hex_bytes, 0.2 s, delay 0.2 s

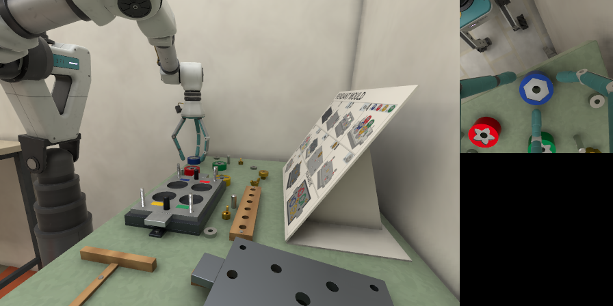R -129 221 815, 0 100 0, 93 0 37, 66, tips 0 -39 199, 34 20 199, -34 20 200. Base. Camera 1066, 0 24 97, 100 -2 0

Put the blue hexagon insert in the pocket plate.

7F98057FE8008008009F5800800800800800800800800800800800800
